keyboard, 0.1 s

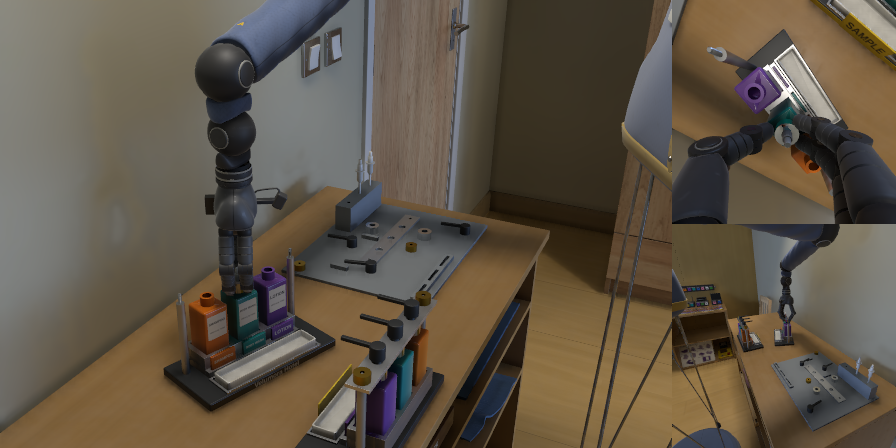R -162 683 1216, 0 100 0, 5 0 -100, 26, tips 0 -25 176, 15 20 177, -15 26 178. Base. Camera 841, 0 43 90, 100 -1 0

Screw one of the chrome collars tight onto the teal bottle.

> w1 q1 x1 thumb 0 2 0
